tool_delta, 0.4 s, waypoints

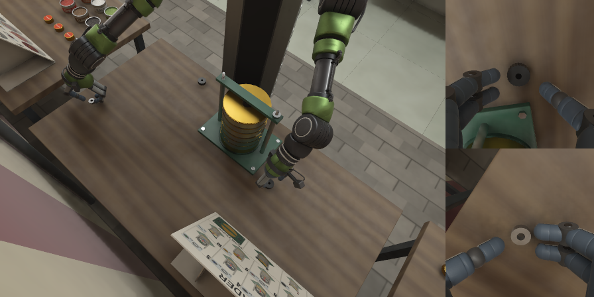R -431 839 620, 0 100 0, 100 0 7, 29, tips 0 -24 130, 12 22 131, -12 23 131. L 194 797 311, 0 100 0, -83 0 -56, 44, tips 0 31 145, 12 -30 146, -12 -30 146. Base. Camera 851, 5 89 46, 100 -6 0

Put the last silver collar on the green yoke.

R500500513500500500489t500506500i500495500m500495500 L500500500500500500499t500500499i500500500m500500500 B500500500
